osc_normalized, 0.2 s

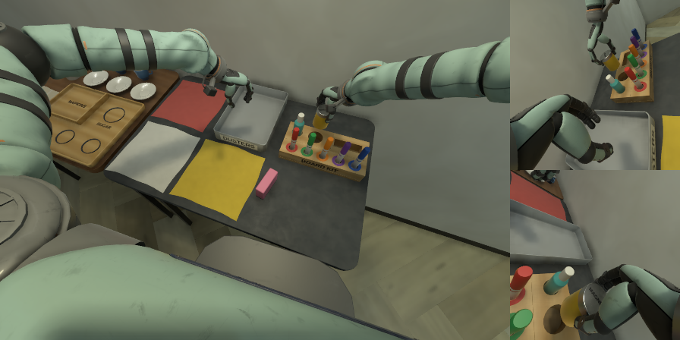R 601 -37 164, 0 1 -100, 86 52 0, 42, tips 13 11 104, 18 66 105, 3 65 105. L 535 216 202, 0 0 -100, -72 69 0, 34, tips 12 -16 104, 17 -63 105, 3 -62 105. Base. Head 17 57. Camera 86 23 639, 47 16 -87, 29 -96 -1

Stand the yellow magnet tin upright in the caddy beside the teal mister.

[0.000, -0.002, -0.133, 0.000, 0.000, 0.000, 0.32, 0.000, 0.000, 0.000, 0.000, 0.000, 0.000, 0.000, 0.000, 0.000, 0.000, 0.000, 0.000, 0.000, 0.000, 0.000, 0.13, 0.000, 0.000, 0.000, 0.000, 0.000, 0.000, 0.000, 0.000, 0.000, 0.000, 0.000, 0.000, 0.000, 0.000]
